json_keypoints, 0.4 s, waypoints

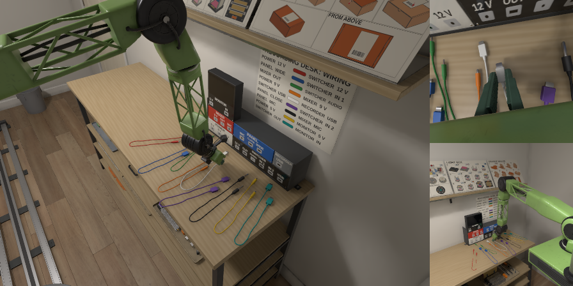R 966 21 842, 54 14 -83, 26 -97 0, 16. Base. Camera 483 -692 1676, 41 65 -65, 85 -53 1
{"arm": {"points": [901.4, 3.6, 941.3, 961.7, 38.0, 841.8, 970.8, 3.7, 841.8]}, "base": [0.0, 0.0, 0.000]}

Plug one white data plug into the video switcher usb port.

{"arm": {"points": [953.5, -131.3, 957.3, 1019.2, -110.1, 858.7, 1022.7, -129.8, 858.8]}, "base": [0.0, 0.1, 0.000]}
